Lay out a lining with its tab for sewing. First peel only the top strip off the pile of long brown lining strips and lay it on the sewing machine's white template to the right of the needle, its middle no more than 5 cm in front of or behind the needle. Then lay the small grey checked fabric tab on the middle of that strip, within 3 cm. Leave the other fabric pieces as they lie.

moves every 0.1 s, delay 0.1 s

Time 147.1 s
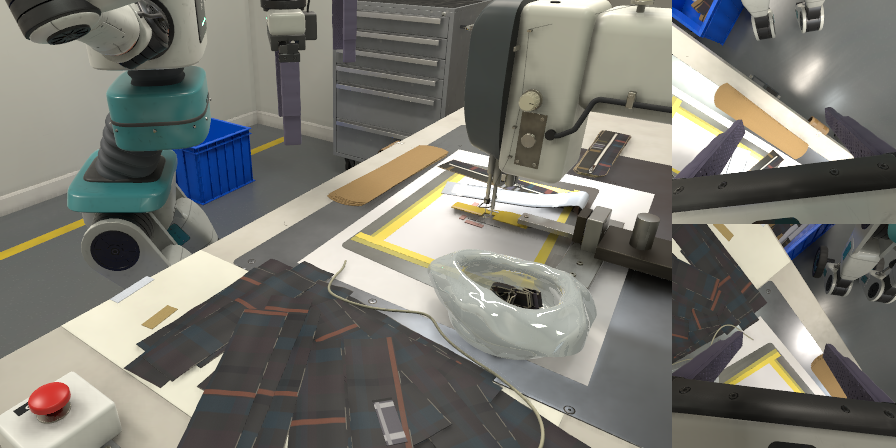C528 R482569452500600500485500599128e421517411 L504559544500600500484500599128e467504608

hold
R501500500
R503502503501500499500e503505499
R507505507502501498500e508514497
R511508511504501497500e513523496
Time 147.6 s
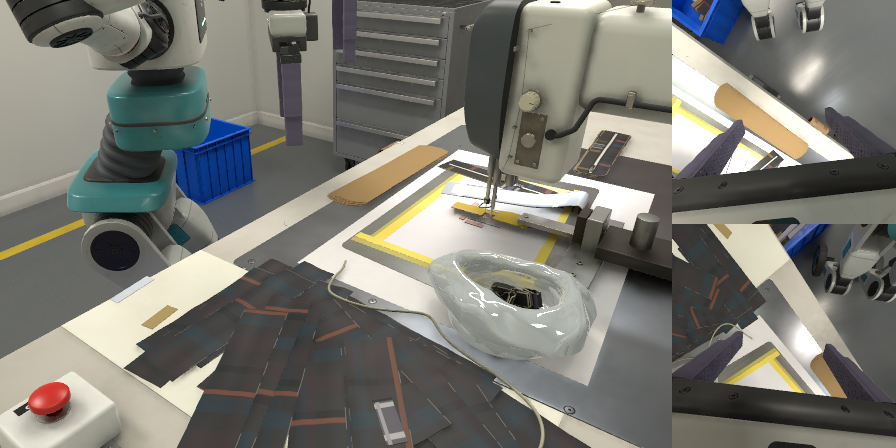C528 R483569453501600501485499599128e421518411 L504559544500600500484500599128e467504608

R515510515505502496500e517530496
R518511519506503495500e521536498
R520511523508504494500e521541500
R520510525509505494500e521543502
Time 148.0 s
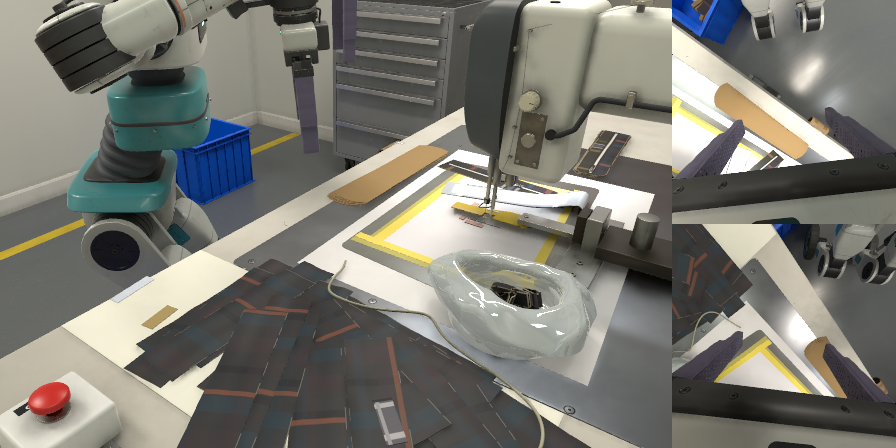C528 R491574462509599511489490599128e431535410 L504559544500600500484500599128e467504608

R520508527510505494500e522542507
R519506527510505495500e522540510
R516505524509505496500e517535510
R513503519507505497500e513527509
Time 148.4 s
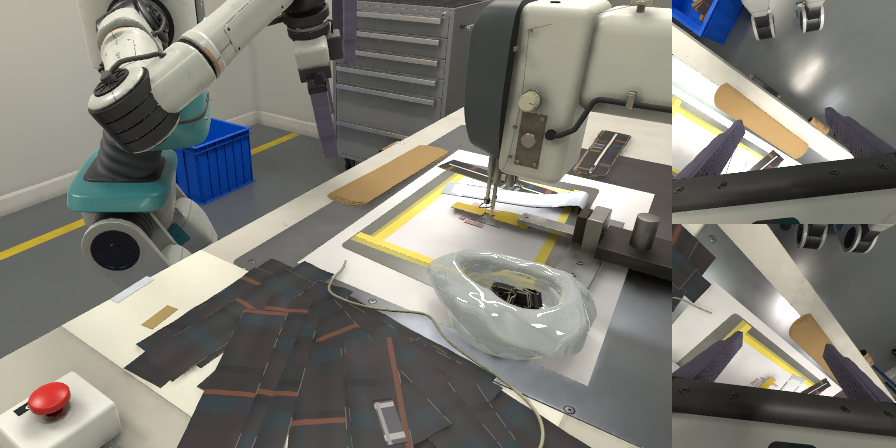C528 R499577474517595524496476597128e440553414 L504559544500600500484500599128e467504608

R509502514506504498500e509520508
R505501509e504513504
R501500503501501499500e503505503
Re499503500
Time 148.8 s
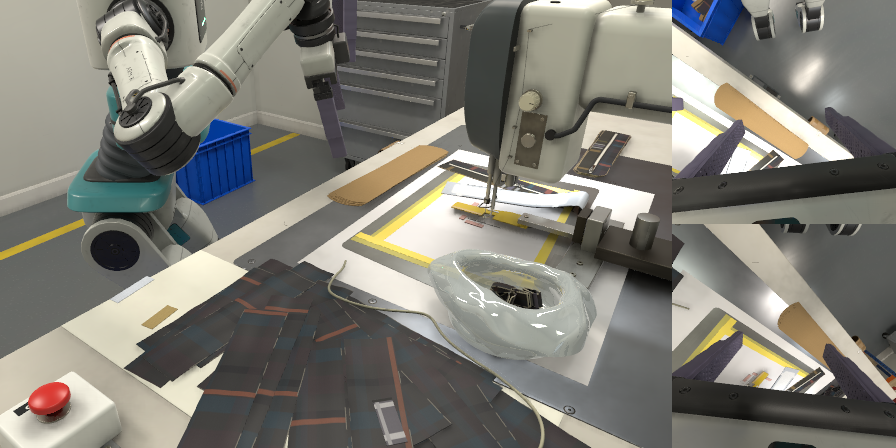C528 R501578478520594529499471596128e443558416 L504559544500600500484500599128e467504608

R500500500
hold
R501500501 L500500501
R505502507500501501500e506494501 L497500507
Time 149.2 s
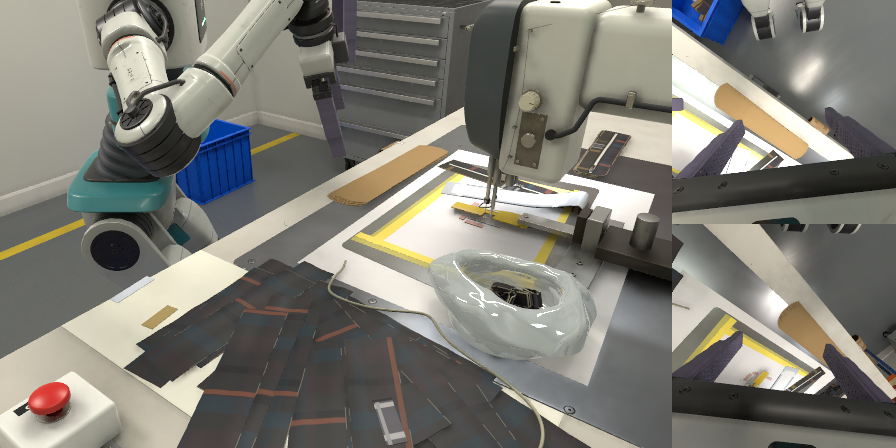C528 R501578478521594529499471596128e443559416 L504559544500600500484500599128e467504608

R510504515499503502495e516495505 L494500515
R518507525498507503500e534502517 L492500526
R524509534497509504491e545503526 L489500533
R527510540497510504500e547497531 L487500538
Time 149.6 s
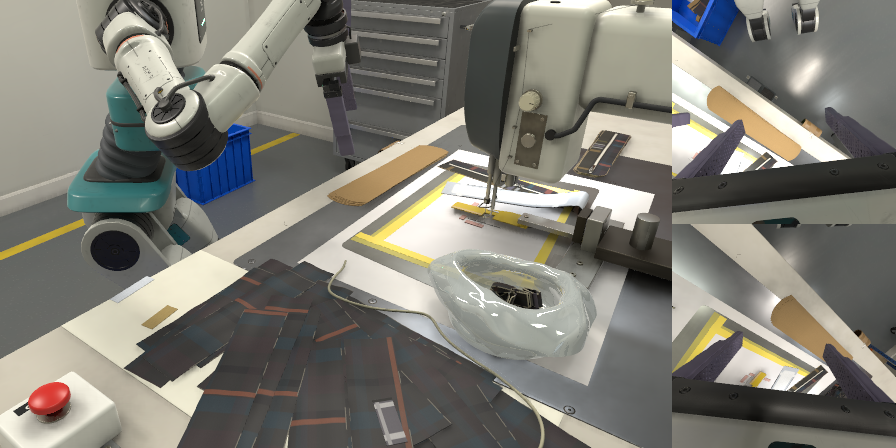C528 R507581486519595525508473596128e452558420 L501559553501600500485500599128e466504616

R527511541497510504488e543491532 L485499540
R528511541497510505500e541487535 L485499539
R529511541497511505496e538483537 L487500536
R529512542497511504500e533481537 L490500530
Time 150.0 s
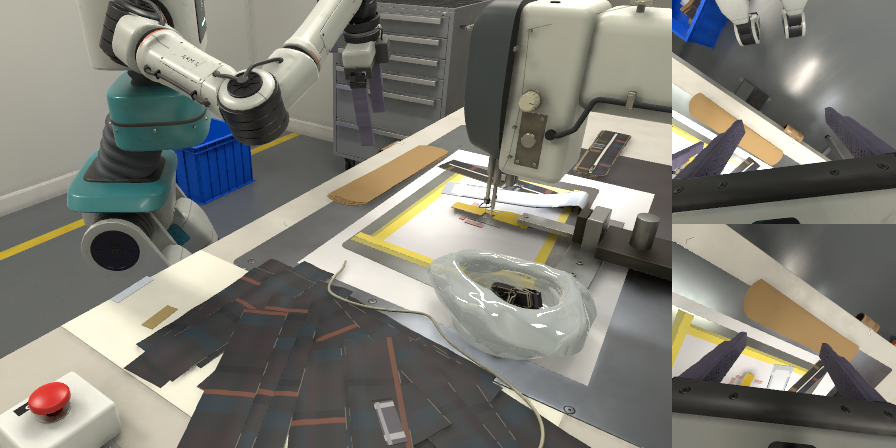C528 R520585504514598517524480595112e472555435 L495559570501600500484501599128e460504634

R529512541497511504497e530486542 L492500521
R528512541497511504500 L495500511
R528512542497510504496
R528512542497510504500
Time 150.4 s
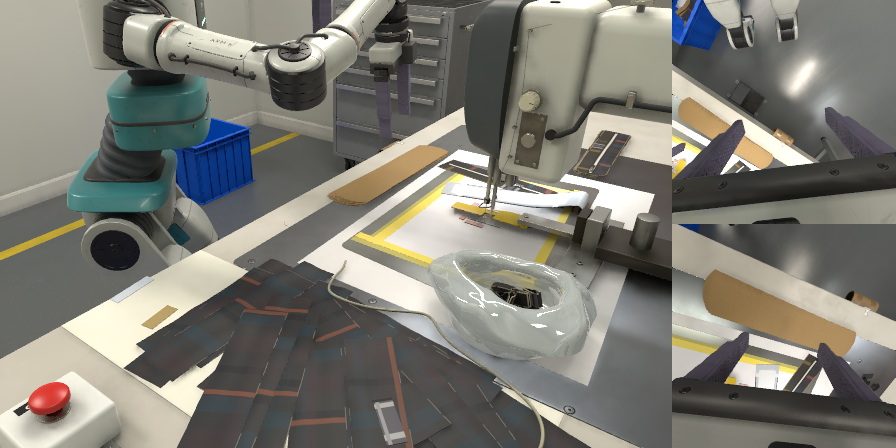C528 R532590522509599508541489590105e486549455 L492559578500600500484500599128e456505643

R528512542497511504497
R526511539498510504500
R524511536498509504500
R520510530498507503500
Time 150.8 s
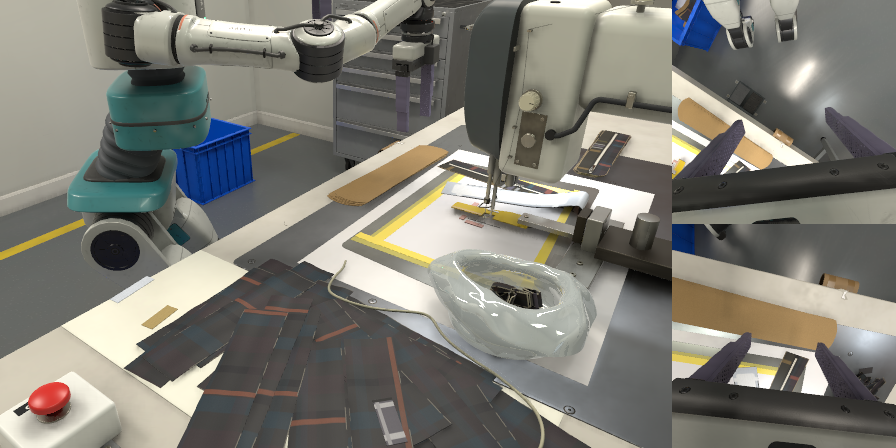C528 R546595542502600501557498582102e493543489 L492559578500600500484500599128e456505643

R515508524499506502500
R509505514 L500500500
R503503506501501500497
R501502501501500499497
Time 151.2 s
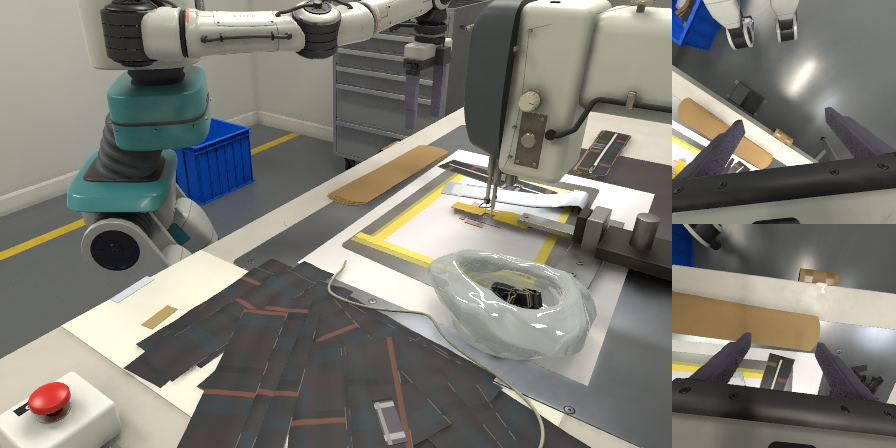C528 R550597548500600500561500579102e491539503 L492559578500600500484500599128e456505643

R500501501500500500497
hold
R499500501500500500500
R500501499
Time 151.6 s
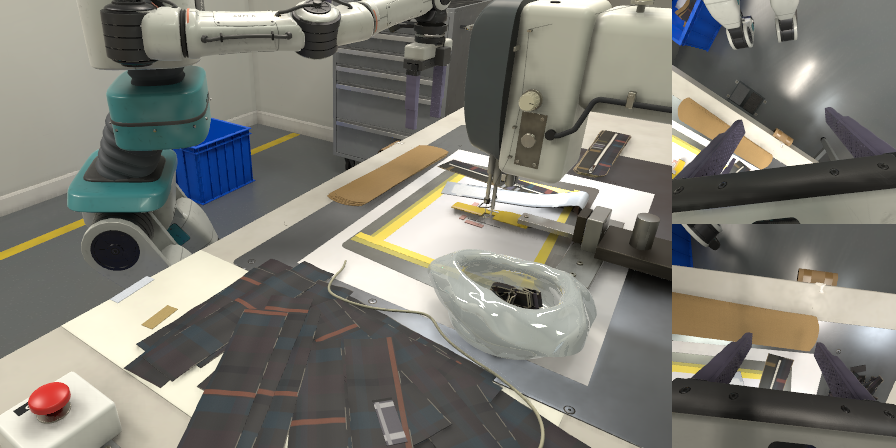C528 R550597549500600500561500579099e491540503 L492559578500600500484500599128e456505643

hold
hold
R500502500
R499511500
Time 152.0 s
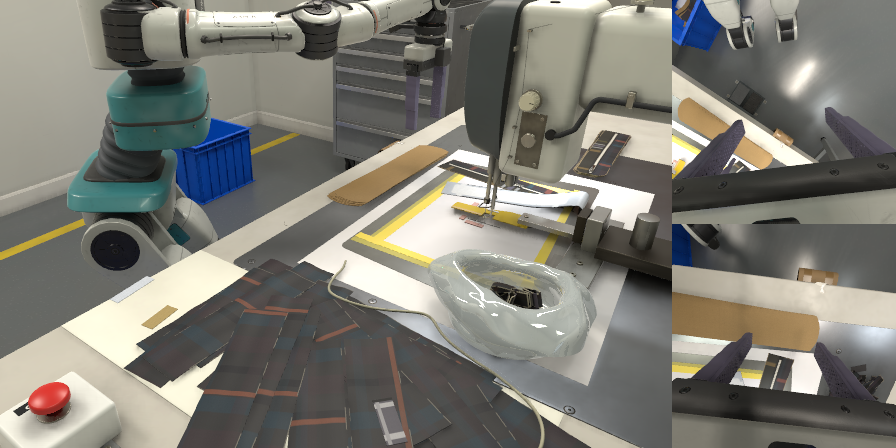C528 R550598548500600500562500579099e491540503 L492559578500600500484500599128e456505643

R497523499
R497531498500499500500
R498532498
R498524499
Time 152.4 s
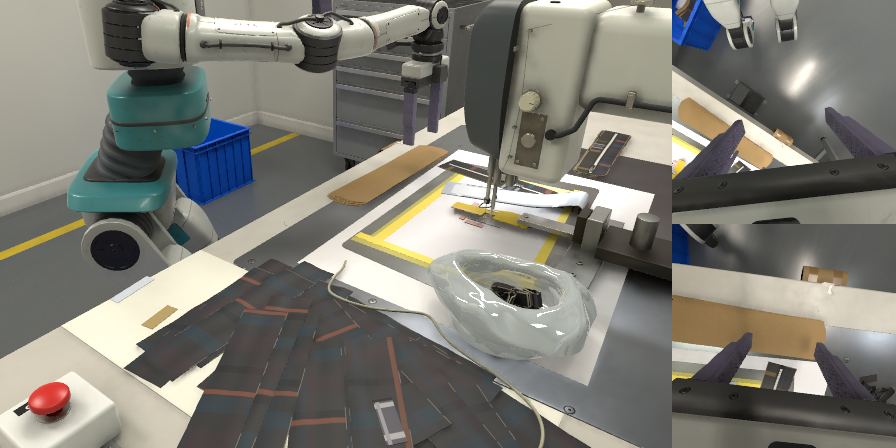C528 R549610548500600500561500579099e491547500 L492559578500600500484500599128e456505643

R498516499
R499510499
R499508500
R500508500
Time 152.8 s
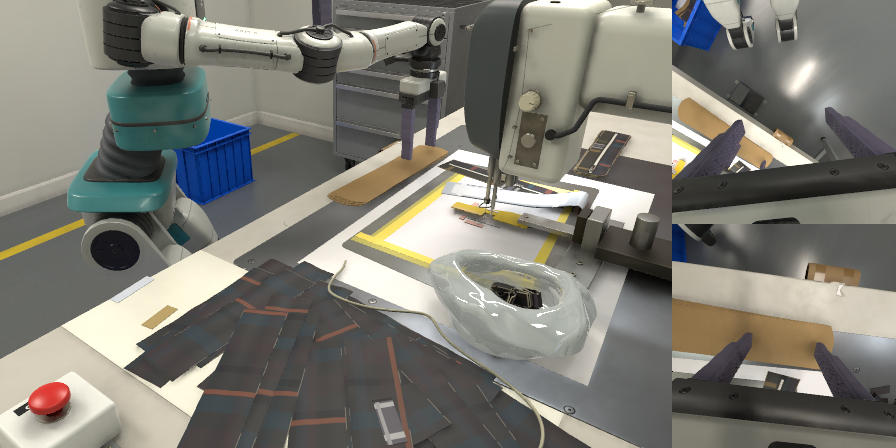C528 R548615547500600500561500579099e491550499 L492559578500600500484500599128e456505643

R500507500
R500504500
hold
hold
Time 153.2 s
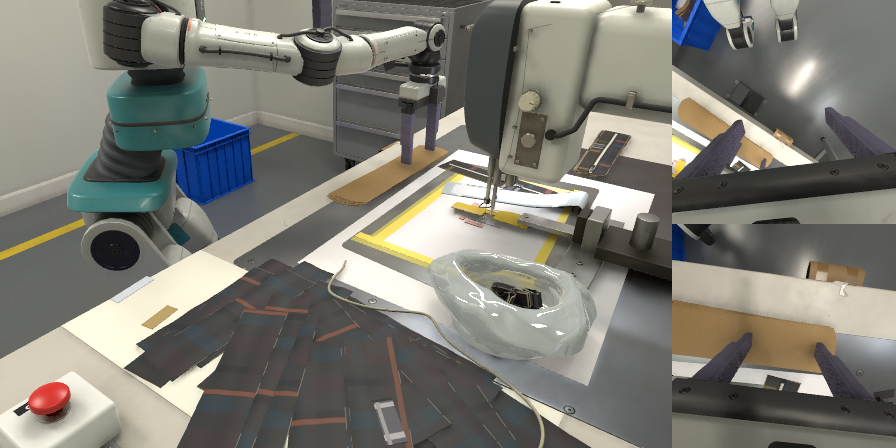C528 R548618547500600500561500579099e491551499 L492559578500600500484500599128e456505643

R500501500
R500502500
R500502500
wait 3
R500501500500500500490
R500501500500500500490
R500501500500500500490
R500501500500500500490
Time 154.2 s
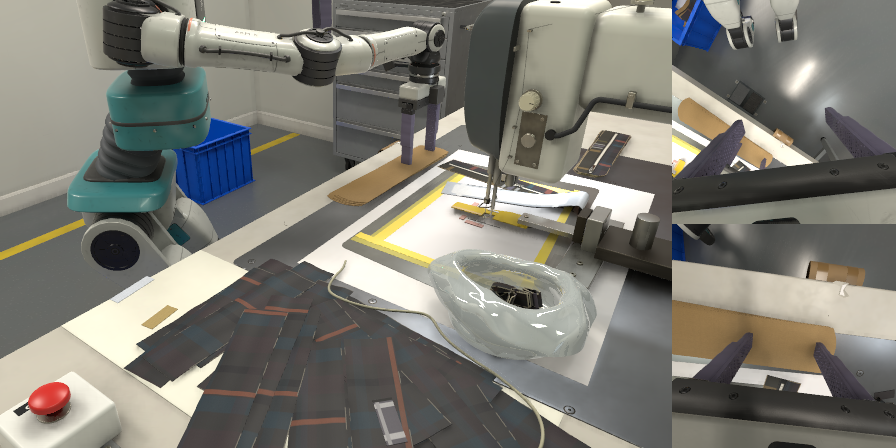C528 R548618547500600500561500579089e491551499 L492559578500600500484500599128e456505643

R500501500500500500490
R500501500500500500490
R500501500500500500490
hold
R500501500500500500490
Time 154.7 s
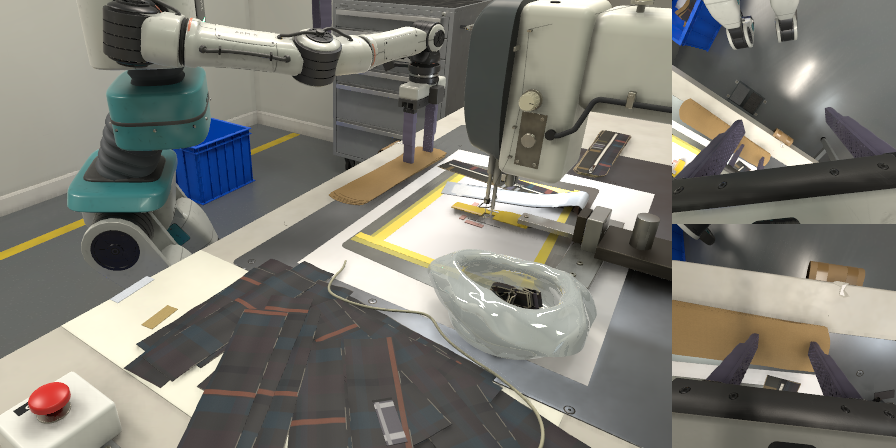C528 R548618547500600500561500579079e491551499 L492559578500600500484500599128e456505643

R500501500500500500490
R500501500500500500490
R500501500500500500490
R500501500500500500490
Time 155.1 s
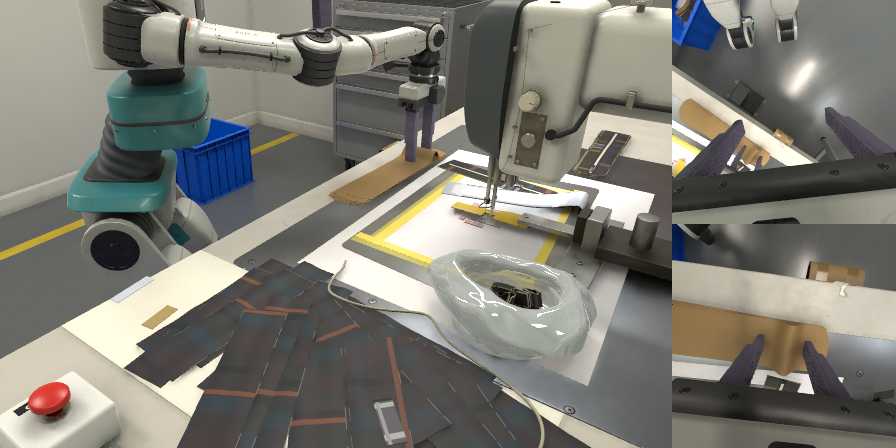C528 R548618547500600500561500579060e491551499 L492559578500600500484500599128e456505643

R500501500500500500490
R500501500500500500490
R500501500500500500494
R500501500500500500504
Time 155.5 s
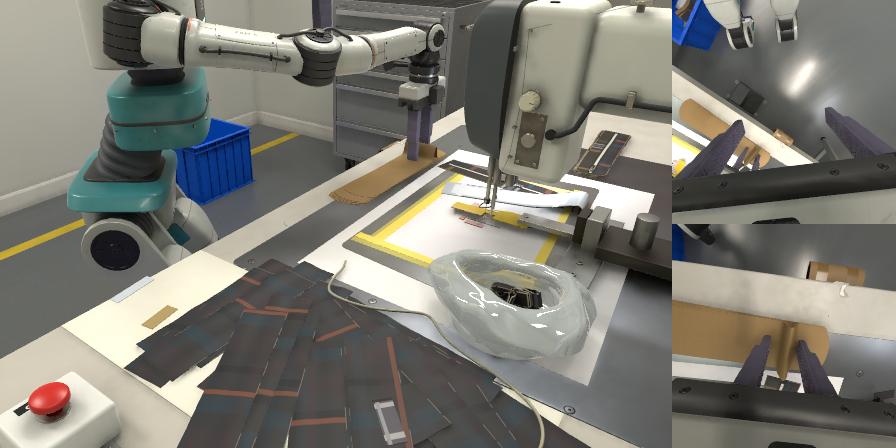C528 R548618547500600500561500579042e491551499 L492559578500600500484500599128e456505643

hold
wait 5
R500500500500500500490
R500500500500500500490
R501500500500500500490
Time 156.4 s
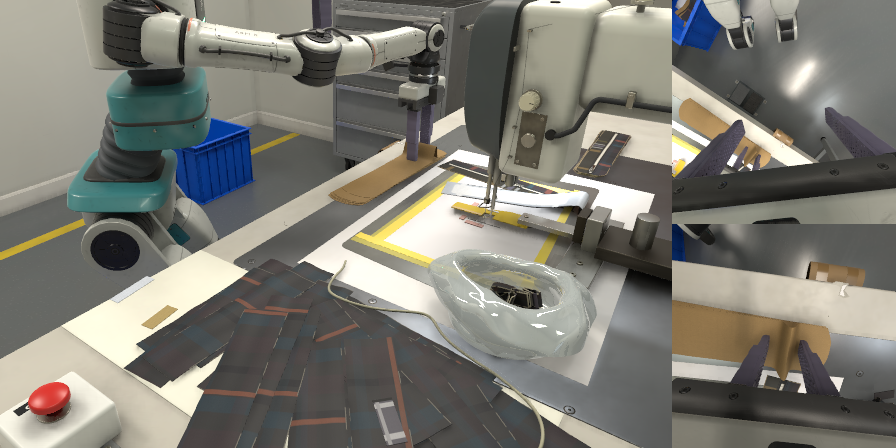C528 R548618547500600500561500579046e491551499 L492559578500600500484500599128e456505643

hold
R500500500500500500490
R500500500500500500490
R500500500500500500490
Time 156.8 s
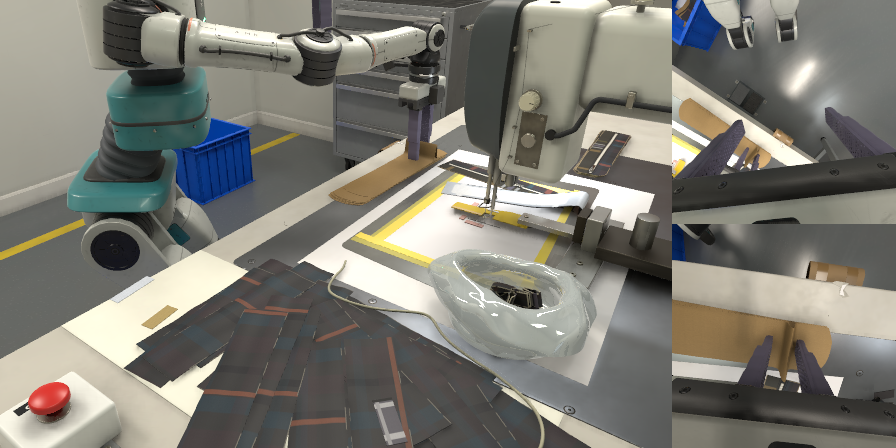C528 R548617547500600500561500579036e491551499 L492559578500600500484500599128e456505643

hold
R500500500500500500490
R500500500500500500490
R500500500500500500494
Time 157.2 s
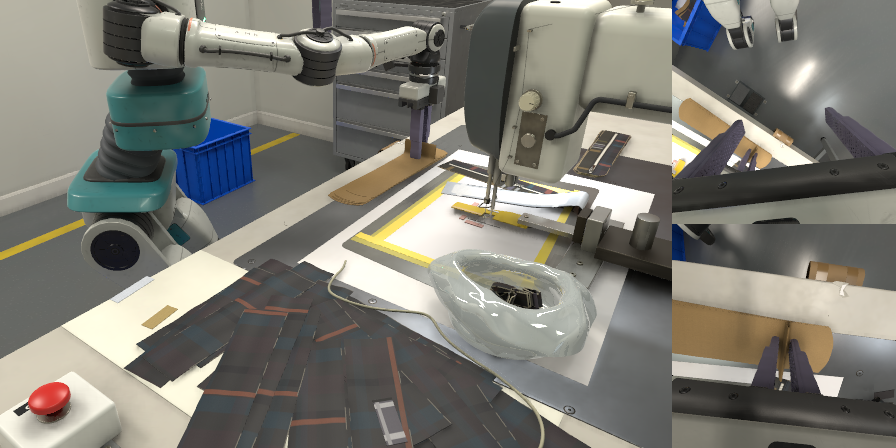C528 R548617547500600500561500579016e491551499 L492559578500600500484500599128e456505643

hold
hold
R500498500
R500495500
R499492499
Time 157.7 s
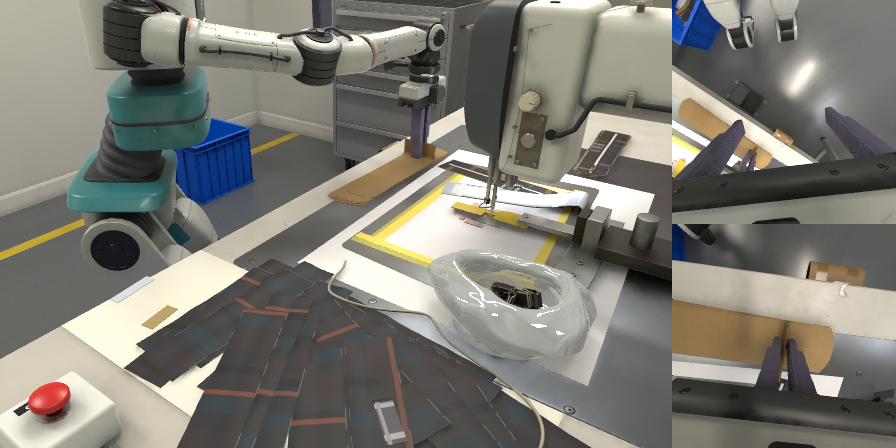C528 R548617547500600500561500579011e491551499 L492559578500600500484500599128e456505643

R498490497500500500495
R498489496500500500495
R498489497500500500495
R498490497
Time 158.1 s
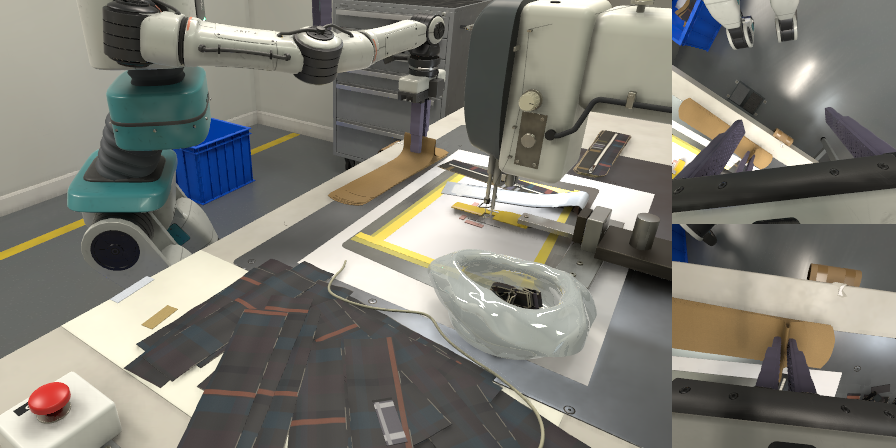C528 R547612546500600500561500579009e491549496 L492559578500600500484500599128e456505643

R498492497
R498494497
R498495497
R498496498
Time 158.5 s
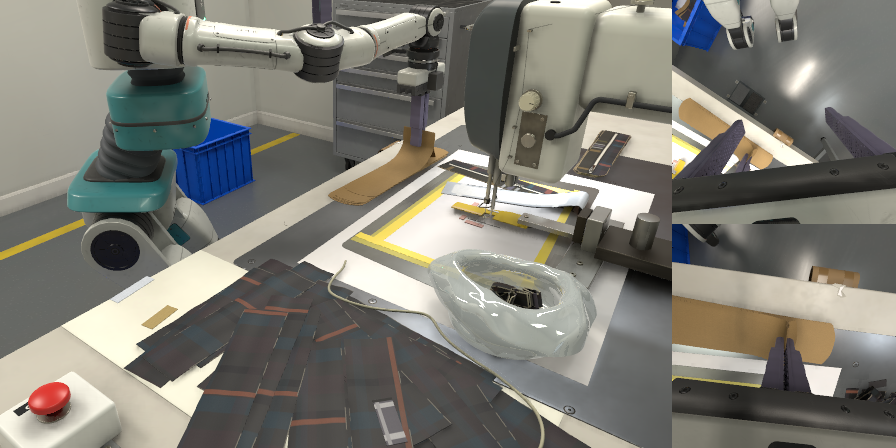C528 R547609545500600500561500579003e492548494 L492559578500600500484500599128e456505643

R498497498
R499498499
hold
hold
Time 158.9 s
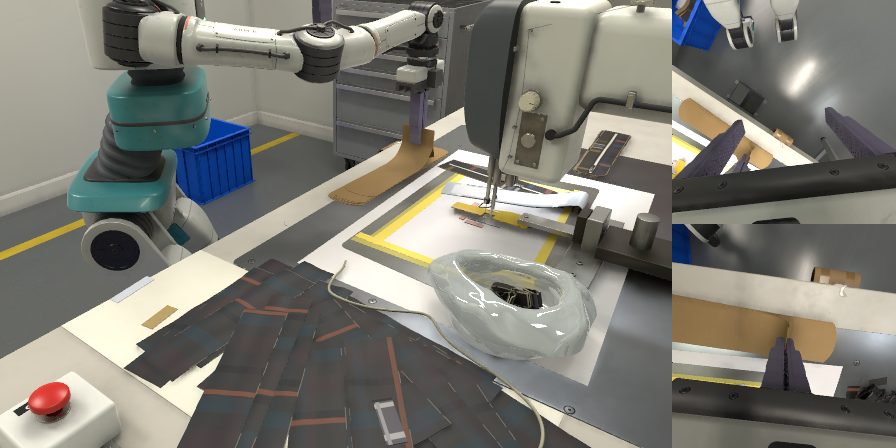C528 R546608544500600500561500579003e492548493 L492559578500600500484500599128e456505643

hold
R496493495501500500500
R492485488
R488476480502500499500e501501469
